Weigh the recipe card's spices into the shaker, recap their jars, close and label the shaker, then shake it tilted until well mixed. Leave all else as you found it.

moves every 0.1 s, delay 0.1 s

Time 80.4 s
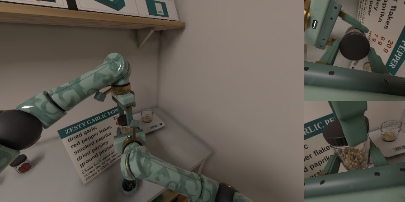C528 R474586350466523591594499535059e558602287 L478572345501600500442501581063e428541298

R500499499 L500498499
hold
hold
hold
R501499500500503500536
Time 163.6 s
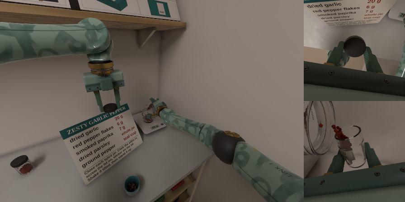C528 R506588420463507593460409491042e562568308 L468552336500600500589500547046e418504283

R503502500496501509500
R505504501494501514500
R505504501494501514500
R503503500496501509500
R501500499499500504500
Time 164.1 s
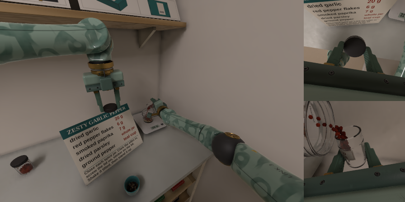C528 R507590420462507592472404496042e562571308 L468552336500600500589500547046e418504283

hold
hold
hold
hold
hold
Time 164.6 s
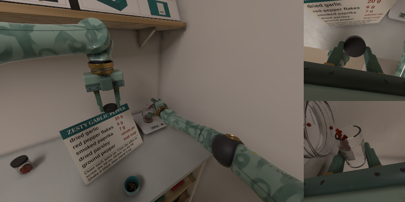C528 R507590420462507592475403497042e562571307 L468552336500600500589500547046e418504283

hold
hold
hold
hold
hold
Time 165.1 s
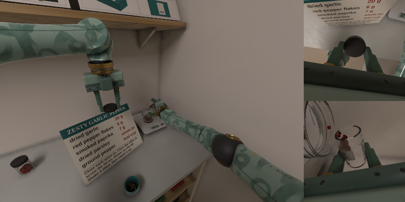C528 R507590420462507592475403497042e562571307 L468552336500600500589500547046e418504283

hold
hold
R498497499503500493500
R497495498505499488500
R499498499501500496500
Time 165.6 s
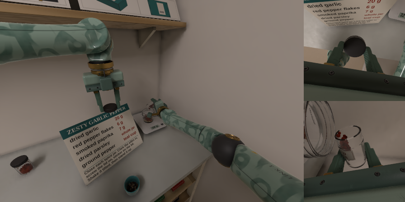C528 R507590420462507592472404495042e562571307 L468552336500600500589500547046e418504283

R503502500496501509500
R504502501494501515500
R504500500494501514500
R502499500497501509500e500500499
R501498500499500504500
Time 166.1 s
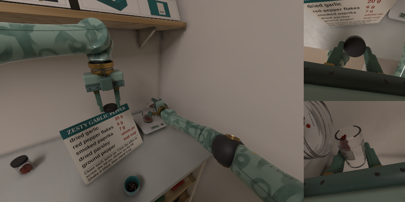C528 R508590420463507592482402500042e562572307 L468552336500600500589500547046e418504283

hold
R501499499
hold
hold
hold
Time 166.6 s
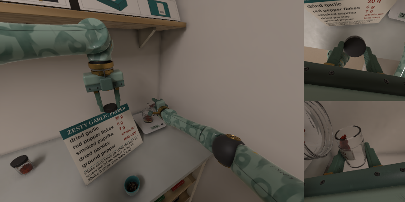C528 R508590420462507592486401501042e563571307 L468552336500600500589500547046e418504283

hold
R501499500498500505500
R502498500496501510500
R503497500494501514500
R503496500493502516500
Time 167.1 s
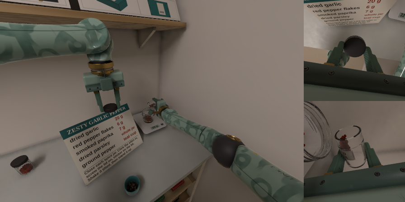C528 R509590421462507592498400507042e563572307 L468552336500600500589500547046e418504283

R502495499493502517500
R501495497493501518500
R500494493493501519500
R499494489493501519500
R496495484493502518500
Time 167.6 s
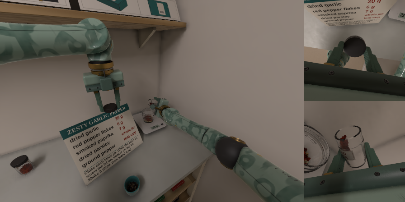C528 R509588419462506592528406518042e565573306 L468552336500600500589500547046e418504283

R493497480494501518500
R490499476494501518500
R489498474494501518500
R487498470494501518500
R486498467494501519500
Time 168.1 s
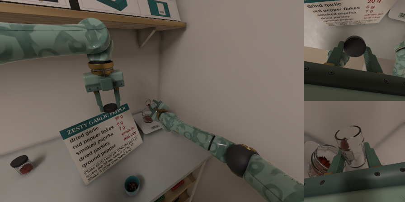C528 R504587406462505592560425529042e574580302 L468552336500600500589500547046e418504283

R484499464494501519500
R483499463494501518500
R480499460494501518500
R479499458494501519500
R478498456494501519500e493523483
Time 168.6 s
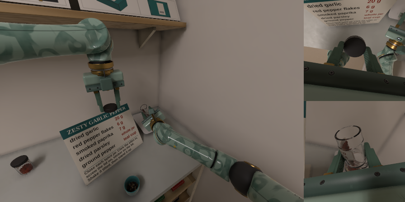C528 R494587386462503593582454535042e575592294 L468552336500600500589500547046e418504283

R477497454494501519500
R476496454492501517500
R476496454490501515500 L501500500
R477496456487502512500 L507507504
R481497462484502509500 L514515510
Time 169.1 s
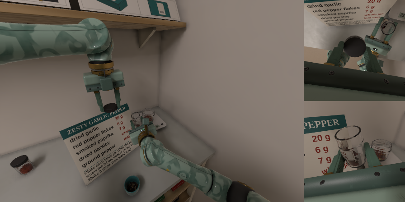C528 R482586362463508592591486538042e568602286 L469553337500600500588500547046e419505284

R484499468484501506500 L521522515
R487500474486501504500e483499500 L525525518
R491499484492501502500 L524527516
L518527512
L510523507
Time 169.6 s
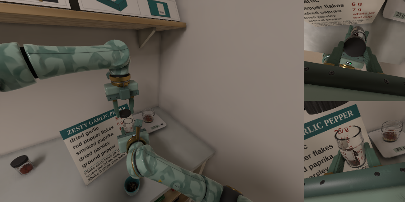C528 R476587351463523590593500538042e561603285 L479565344500600499589501546046e428511291

R500499500500500500500 L504516503
L501508500
hold
hold
hold
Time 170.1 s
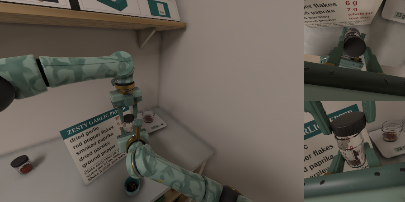C528 R476586351463523590593500538042e561603285 L481571345500600500589500546046e430516293

hold
L497503499
L495506498
L496508498
L499508499500502500500
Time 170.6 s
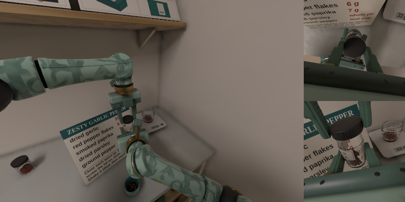C528 R476586351463523590593500538042e561603285 L480573345500600500589500546046e429516293

L500505499500511500500
L500502500500523500500
L500501500500537499500
L499501499500547499500
L500501499500553500500
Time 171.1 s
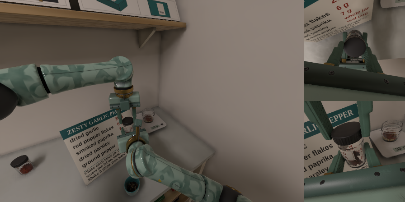C528 R477587351464524590593499538042e561603285 L479575345500600500600500508046e428520294

L500501499500555500500
L501501499499554500500
L501501499499555500500
L501502499499555500500
L501502499499555500500
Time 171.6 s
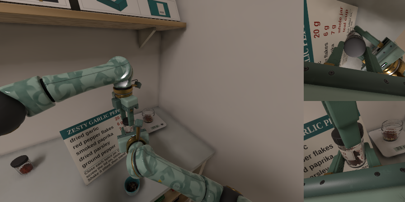C528 R477587351463523590593501537042e561603285 L479574345500600501561500421046e426529296

L501502498499555501500
L501502498499556501500
L501502498499555501500
L501502498499554501500
L501502498499555501500
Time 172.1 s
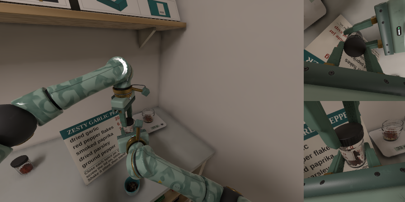C528 R476587350463523590593501538042e561604285 L479574345501600501458501409046e427539297

L501503497499556501500
L501503497499554502500
L501502498499555502500e504505501
L500502498499555501500e502501501
L500502498499554501500e500499500
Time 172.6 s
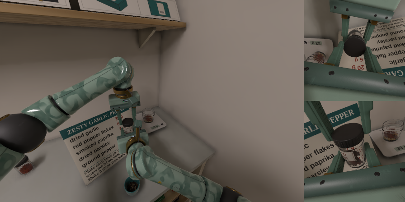C528 R476587350463523590592500538042e561604285 L480575345501600501401501487046e428544298

L499502498499555501500e500499500
L499502498499553501500e500501500
L499502498499546501500e500500500
L499502498500537501500
L499502498500530501500e499500500
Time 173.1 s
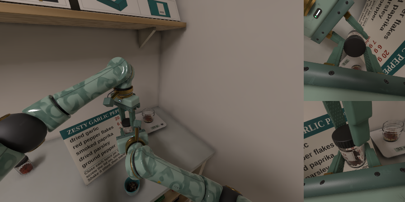C528 R476587350463523590592499538042e561603285 L480575345501600500422500563046e429544298

L498502498499525501500
L498502499499520501500
L498502499500518500500
L498502499500517500500
L498502498500515501500e498501500
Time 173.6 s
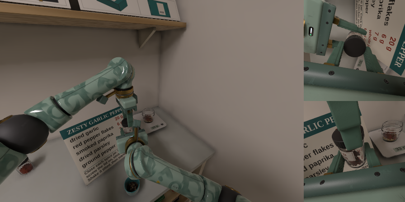C528 R476587350464524590593498537042e560603285 L480575345501600500454500589046e430545298

L498502498500511501500
L498502499500507500500
R500499499500500500500 L500499499500500500500
hold
hold
